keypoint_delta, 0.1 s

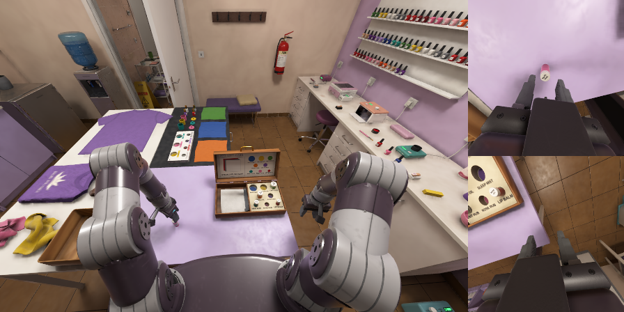R 339 693 317, 1 100 0, 99 -1 -13, 45. L -307 762 333, 0 100 0, 89 -1 -46, 43. Base. Camera 1661, 0 71 71, 100 0 0

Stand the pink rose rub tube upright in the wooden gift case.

R500500500 L500506500500499500500499500 B500500500
